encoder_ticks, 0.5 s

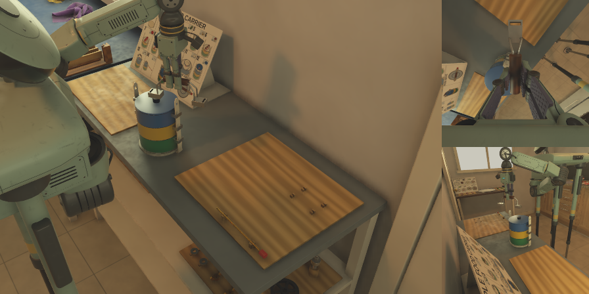R joints -84 111 64 100 62 110 31, 604 210 1068, 0 -1 -100, -83 -56 1, 19. Torso joints 614. Base. Camera 36 -776 1742, 46 63 -63, 80 -59 0
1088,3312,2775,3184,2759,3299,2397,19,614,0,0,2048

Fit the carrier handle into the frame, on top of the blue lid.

1022,3307,2814,3080,2811,3310,2738,13,613,0,0,2048
